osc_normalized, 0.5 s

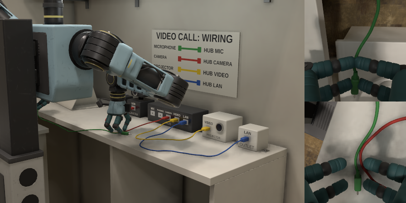R 318 26 864, 0 0 -100, 89 46 0, 21, tips 19 -19 109, 19 19 109, -19 19 109, -19 -19 109. L 201 499 888, 0 0 -100, -100 0 0, 0, tips 19 5 108, 19 -6 108, -19 -11 107, -19 10 107. Base. Camera -564 -1172 1297, 65 73 -20, 75 -66 0

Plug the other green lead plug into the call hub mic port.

[-0.014, -0.040, -0.051, 0.000, 0.000, 0.000, 0.62, 0.000, 0.000, 0.000, 0.000, 0.000, 0.000, 0.000, 0.000, 0.000, 0.000, 0.000, 0.000, 0.000, 0.000, 0.000, 0.000, 0.000, 0.000, 1.00, 0.000, 0.000, 0.000, 0.000, 0.000, 0.000, 0.000, 0.000, 0.000, 0.000, 0.000, 0.000, 0.000, 0.000, 0.000]
